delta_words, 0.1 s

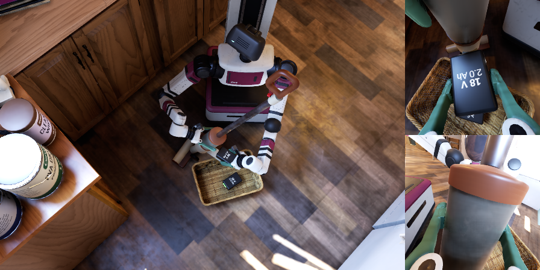R 77 1867 615, 94 29 -16, -18 4 -98, 97. L 146 1958 543, -54 76 36, 56 0 83, 66. Camera 2190, 1 95 32, 100 -1 0

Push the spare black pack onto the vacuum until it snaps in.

R left 3 down 6 tipaway 0 close 8 L left 7 down 12 away 4 tipaway 0 close 9
